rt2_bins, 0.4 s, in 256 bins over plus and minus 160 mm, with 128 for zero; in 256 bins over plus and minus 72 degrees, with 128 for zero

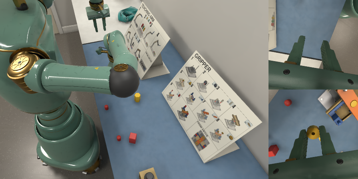R 383 -128 173, -1 0 -100, 52 86 -1, 24. L 373 174 259, 0 1 -100, -100 0 0, 33. Base. Camera 260 -754 847, 20 61 -77, 95 -31 0

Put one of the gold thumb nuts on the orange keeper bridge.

0 130 169 127 128 128 187 221 128 128 128 128 128 128 178 128 128 128
